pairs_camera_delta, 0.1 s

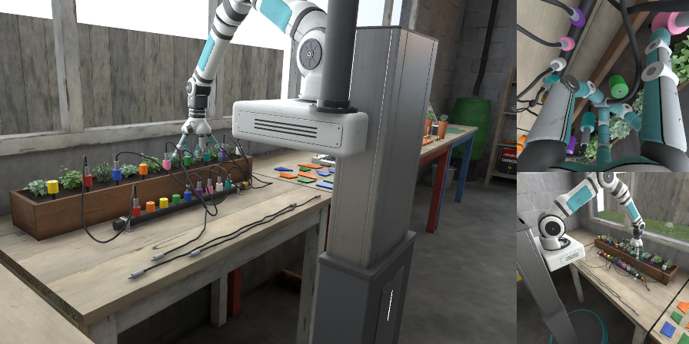R -231 -51 1399, -9 97 23, -51 -24 82, 10, tips 0 -13 132, 97 -31 142, 7 11 132, -6 12 133, -89 -29 145. Base. Camera 455, 5 -97 -25

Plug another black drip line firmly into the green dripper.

position x=+3 y=-22 z=-7 rotation rx=-4.3 ry=-2.1 rz=+7.0 grip=-10 thumb thumb_x=+0 thumb_y=+6 thumb_z=-4 index index_x=+2 index_y=-1 index_z=-2 middle middle_x=-2 middle_y=-4 middle_z=-3 ring ring_x=+2 ring_y=-7 ring_z=-5 little little_x=-1 little_y=+0 little_z=+0 | base forward=+0 left=+0 turn_left=+0.0
